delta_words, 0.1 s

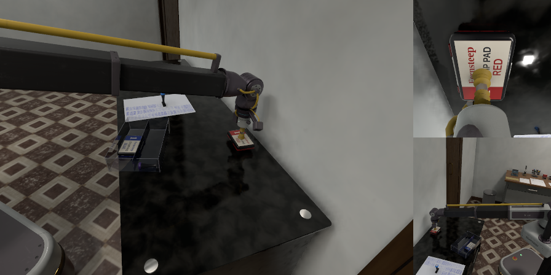R 136 443 617, 0 100 0, -87 0 -49, 0. Camera 471, 2 58 81, 100 -3 0

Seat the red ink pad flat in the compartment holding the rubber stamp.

R left 33 up 41 near 3 cw 2
